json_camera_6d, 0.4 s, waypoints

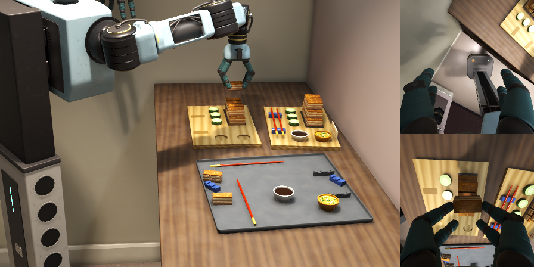R 116 -163 1893, -1 94 34, 99 -3 12, 45, tips 19 -30 131, 19 31 132, -19 25 131, -19 -25 130. L -273 -402 1911, -2 91 42, 65 33 -69, 112, tips 19 66 131, 19 -66 131, -19 -66 131, -19 66 131. Base. Camera 789, 2 -90 -43
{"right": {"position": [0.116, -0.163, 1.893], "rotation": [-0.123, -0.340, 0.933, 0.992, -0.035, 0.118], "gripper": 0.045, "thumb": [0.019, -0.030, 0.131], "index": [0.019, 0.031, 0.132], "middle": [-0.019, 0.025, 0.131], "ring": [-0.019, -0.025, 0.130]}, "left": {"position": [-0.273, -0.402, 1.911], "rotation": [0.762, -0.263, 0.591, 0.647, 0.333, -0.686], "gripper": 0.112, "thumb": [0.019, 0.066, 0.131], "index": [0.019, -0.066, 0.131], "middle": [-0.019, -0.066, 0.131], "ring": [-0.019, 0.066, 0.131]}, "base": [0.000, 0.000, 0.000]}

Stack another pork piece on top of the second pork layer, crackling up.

{"right": {"position": [0.113, -0.163, 1.898], "rotation": [-0.095, -0.346, 0.933, 0.995, -0.026, 0.092], "gripper": 0.029, "thumb": [0.019, -0.026, 0.131], "index": [0.019, 0.024, 0.130], "middle": [-0.019, 0.025, 0.131], "ring": [-0.019, -0.025, 0.131]}, "left": {"position": [-0.272, -0.402, 1.911], "rotation": [0.762, -0.264, 0.591, 0.647, 0.334, -0.686], "gripper": 0.112, "thumb": [0.019, 0.066, 0.131], "index": [0.019, -0.066, 0.131], "middle": [-0.019, -0.066, 0.131], "ring": [-0.019, 0.066, 0.131]}, "base": [0.000, 0.000, 0.000]}
